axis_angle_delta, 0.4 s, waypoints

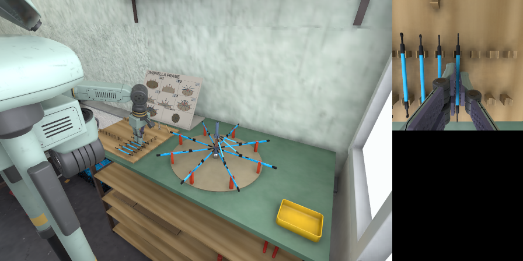R 571 159 39, 1 21 -98, 100 0 1, 3. Base. Camera 25 -530 562, 73 48 -50, 54 -84 -1

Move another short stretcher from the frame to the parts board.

position: 0.0 0.0 -0.7; rotation: 0.40 -0.67 -0.63 0.1; gripper: 0.0
base: 0.0 0.0 0.0
